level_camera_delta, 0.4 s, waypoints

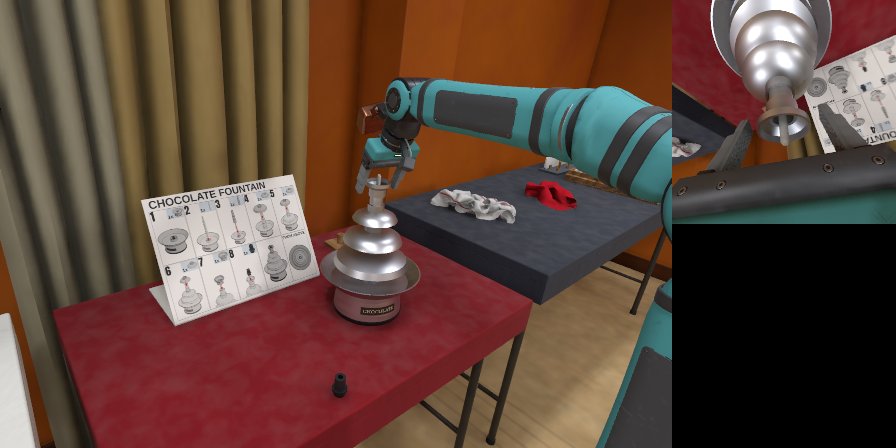R 112 307 945, -18 91 37, -90 0 -44, 82. Camera 637, 2 40 92, 100 -5 0

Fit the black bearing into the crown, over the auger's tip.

R508452473500499500500
